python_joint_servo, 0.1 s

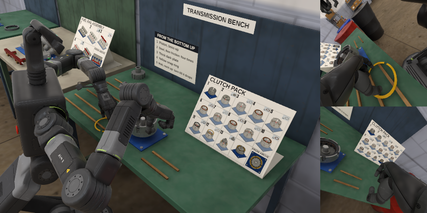R joints 124 86 -83 124 -86 86 -149, 377 -343 1090, 0 1 -100, 99 17 1, 20, tips 17 22 107, 17 71 108, 6 44 74, -10 41 66, -21 39 60. L joints 81 54 -80 139 81 -58 3, 290 73 892, 0 1 -100, -15 99 1, 41, tips 15 -8 124, 15 -85 125, 7 -43 74, -10 -40 66, -21 -39 60. Torso joints 237. Base. Camera 25 -1057 1713, 37 75 -55, 90 -43 2
right.servo_j([2.172, 1.495, -1.456, 2.165, -1.505, 1.494, -2.606])
right.gripper.move(0.020)
right.move_thumb(0.017, 0.022, 0.107)
right.move_index(0.017, 0.071, 0.108)
right.move_middle(0.006, 0.044, 0.074)
right.move_ring(-0.010, 0.041, 0.066)
right.move_little(-0.021, 0.039, 0.060)
left.servo_j([1.406, 0.940, -1.403, 2.428, 1.408, -1.018, 0.053])
left.gripper.move(0.041)
left.move_thumb(0.015, -0.008, 0.124)
left.move_index(0.015, -0.085, 0.125)
left.move_middle(0.007, -0.043, 0.074)
left.move_ring(-0.010, -0.040, 0.066)
left.move_little(-0.021, -0.039, 0.060)
torso.move(0.237)
base.move(0.000, 0.000, 0.000)

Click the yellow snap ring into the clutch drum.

right.gripper.move(0.021)
right.move_index(0.017, 0.072, 0.108)
right.move_little(-0.021, 0.039, 0.059)
left.servo_j([1.360, 0.939, -1.427, 2.444, 1.301, -0.999, 0.123])
left.move_thumb(0.015, -0.009, 0.124)
left.move_index(0.015, -0.086, 0.125)
left.move_middle(0.007, -0.043, 0.073)
